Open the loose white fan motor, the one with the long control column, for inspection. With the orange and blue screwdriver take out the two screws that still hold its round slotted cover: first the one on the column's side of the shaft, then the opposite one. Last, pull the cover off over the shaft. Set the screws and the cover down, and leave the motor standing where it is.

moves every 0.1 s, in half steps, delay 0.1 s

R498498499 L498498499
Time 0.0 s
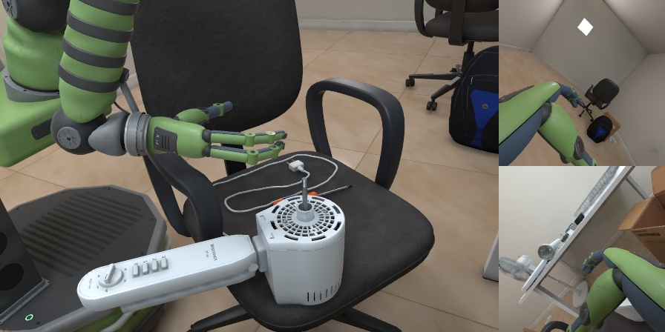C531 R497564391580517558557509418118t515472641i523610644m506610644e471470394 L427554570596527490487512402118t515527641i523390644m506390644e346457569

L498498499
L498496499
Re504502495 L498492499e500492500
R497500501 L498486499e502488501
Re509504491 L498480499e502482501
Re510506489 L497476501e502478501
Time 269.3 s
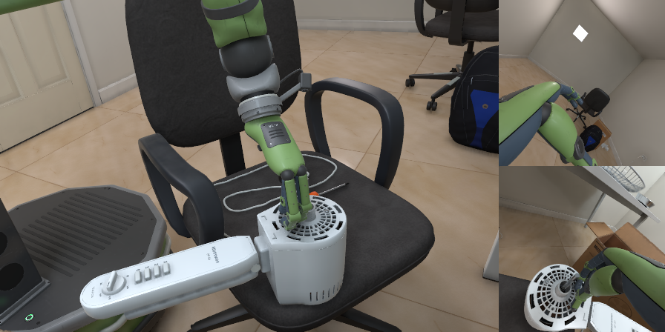C531 R508596375499600502528502404019t515522647i523556644m506555644e475450381 L428491570596527490487512402118t515527641i523390644m506390644e346395569

Rt500505500i500499500m501500500
R498502499t500507500i499498499m500499499
Rt499500500i500501500m500501500
Rt500501500
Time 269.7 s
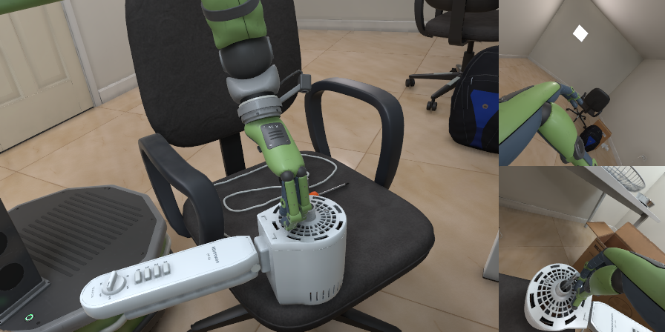C531 R508597375499600502528502404010t515528647i523553643m506554643e475450381 L428491570596527490487512402118t515527641i523390644m506390644e346395569

Rt500499500m500501501
R498500499
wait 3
R497500501
hold
hold
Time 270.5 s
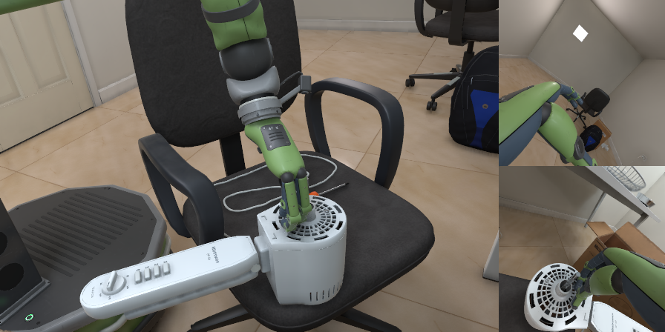C531 R508597375499600502528502404013t515527647i523555643m506555644e475451381 L428491570596527490487512402118t515527641i523390644m506390644e346395569

hold
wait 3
R498500499t500504500i500496501m500495500
R499502497
Ri500495500m500495500
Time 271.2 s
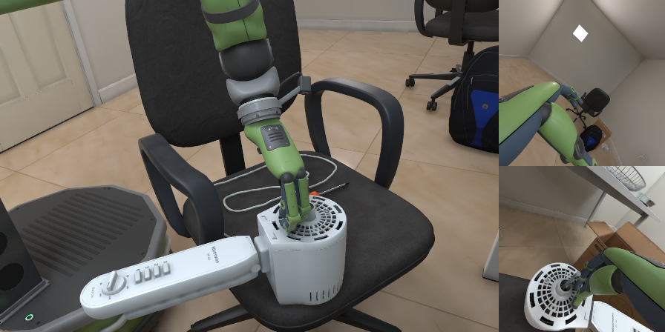C531 R508597375499600502528502404009t515529647i523553644m506553644e475451381 L428491570596527490487512402118t515527641i523390644m506390644e346395569

Rt500504499i500494499m500494499
Rt500499500i500494500m500495500
Rt501500500i500499500m500500499
R498498499t500504500i499499499m500500499
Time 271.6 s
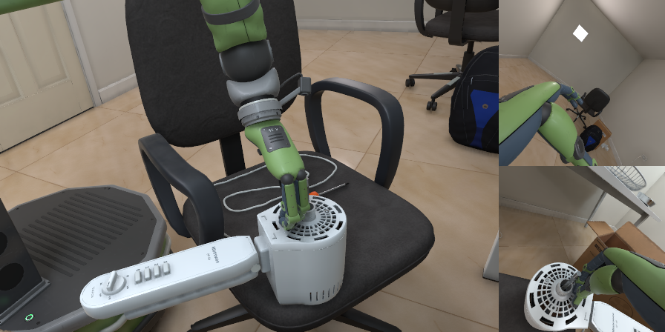C531 R508598375499600502528503404003t515529646i523546644m506547644e475451381 L428491570596527490487512402118t515527641i523390644m506390644e346395569

Rt500507500i499499498m500500499
Rm500498500
Rt500504500
Ri500499500
Rt500505500
Ri500498500
Rt500506500
R498500499504500500500t501507500i499497499m500498499
R499500497510500503500
R499500497512500503500t500507500
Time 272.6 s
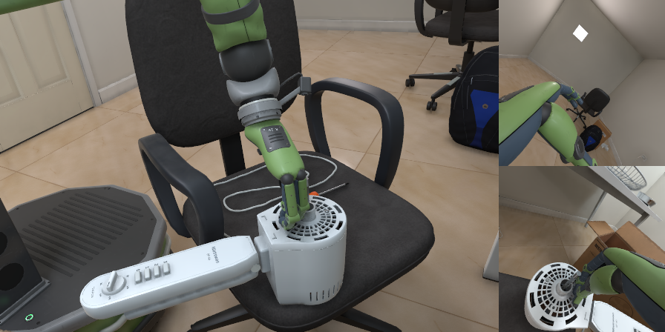C531 R508598375499600503528504404000t515531646i522545643m506547644e475451381 L428491570596527490487512402118t515527641i523390644m506390644e346395569

R499500497510500503500
hold
hold
hold
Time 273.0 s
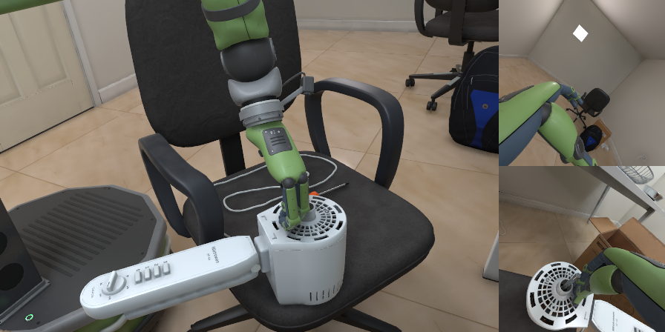C531 R508598375497600508528509404000t515531647i522545643m506547644e475450380 L428491570596527490487512402118t515527641i523390644m506390644e346395569

hold
R497498501
R497492501
R497488501e495496496
R498484499
R498482499t500503499i500499499
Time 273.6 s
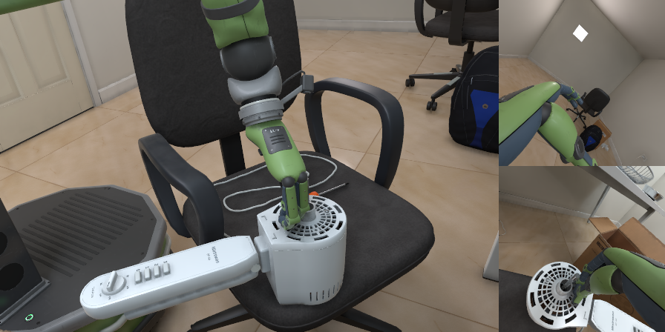C531 R508597375497600509528509404000t515533647i522546643m506547644e474449380 L428491570596527490487512402118t515527641i523390644m506390644e346395569

R498480499
R498484499t501503500i500499500
Rt501505500i500497500m500498500
Rt501506500i499496499
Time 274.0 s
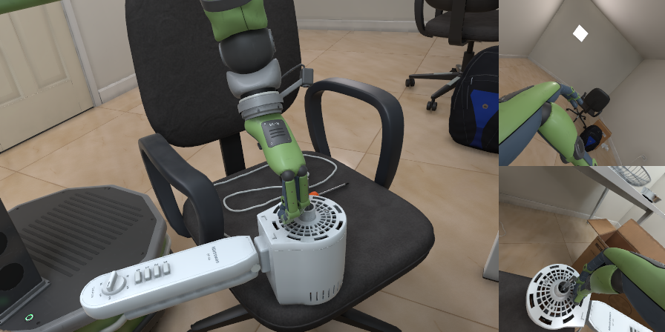C531 R508594375498600508528509404000t515534646i523546643m506546643e474447379 L428491570596527490487512402118t515527641i523390644m506390644e346395570

hold
Rt500506499i499496498m500498499
hold
Rt500502500i500502500m499497498
Rt501491503i501516505m499490487
Rt499462502i499540506m498486466
Rt497445496i497555501m500488449
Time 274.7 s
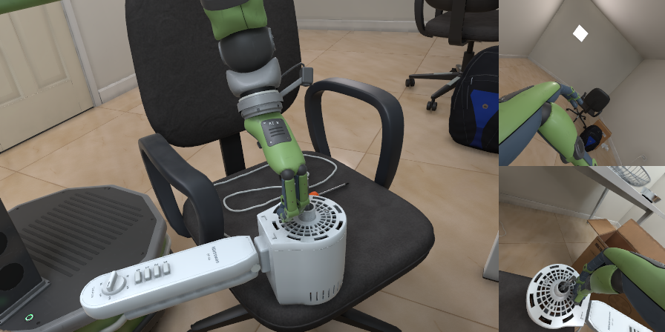C531 R508594375497600509528509404000t515533647i523550645m506543640e474447379 L428491570596527490487512402118t515527641i523390644m506390644e346395570

Rt499447491i493545496m501498455
Rt502472493m502501476
Rt502488496i495511497
Rm501501496
